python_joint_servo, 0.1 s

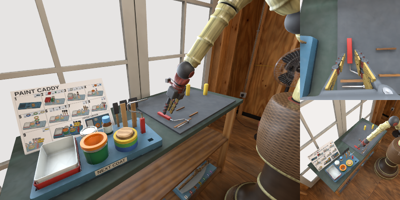R joints -45 45 -3 107 -51 21 -89, 567 425 909, 41 1 -91, 1 -100 -1, 34. Torso joints 264. Base. Camera 46 945 1278, 74 -55 -38, -61 -79 -4
arm.servo_j([-0.783, 0.782, -0.060, 1.861, -0.898, 0.369, -1.547])
arm.gripper.move(0.034)
torso.move(0.264)
base.move(0.000, 0.000, 0.000)

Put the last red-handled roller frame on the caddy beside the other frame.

arm.servo_j([-0.788, 0.788, -0.055, 1.857, -0.908, 0.371, -1.523])
